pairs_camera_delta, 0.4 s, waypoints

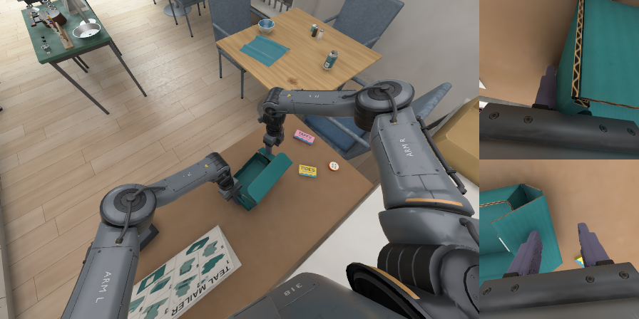R 166 -59 802, 13 52 84, 67 -67 31, 53. L -7 198 772, 37 70 61, 67 -65 34, 14. Base. Camera 809, 0 -42 -91

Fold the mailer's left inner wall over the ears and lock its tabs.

R: position x=-25 y=+22 z=-22 rotation rx=+0.1 ry=-0.4 rz=+0.2 grip=+18 | L: position x=-1 y=+12 z=+5 rotation rx=-3.1 ry=+0.8 rz=-0.3 grip=-5 | base forward=+0 left=+0 turn_left=+0.0
